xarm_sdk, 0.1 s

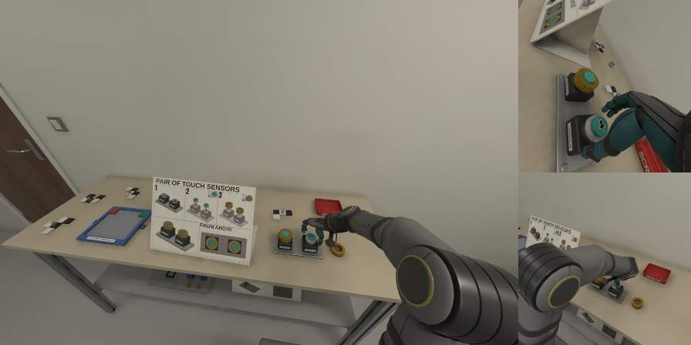R 482 23 79, 0 1 -100, 73 68 1, 63, tips 12 2 105, 18 76 105, 3 77 105. Base. Camera 28 170 660, 83 11 -55, 13 -99 0
arm.set_servo_cartesian([481.8, 22.6, 78.5, 179.7, -0.2, 133.0])
arm.set_gripper_position(659)
arm.move_thumb(12.3, 1.5, 104.5)
arm.move_index(18.2, 76.5, 105.3)
arm.move_middle(3.1, 76.8, 105.2)
base.move(0.0, 0.0, 0.0)

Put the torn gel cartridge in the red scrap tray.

arm.set_servo_cartesian([481.8, 22.8, 75.4, 179.7, -0.2, 133.0])
arm.set_gripper_position(666)
arm.move_thumb(12.3, 1.2, 104.5)
arm.move_middle(3.1, 77.4, 105.3)
base.move(-0.1, 0.0, 0.0)
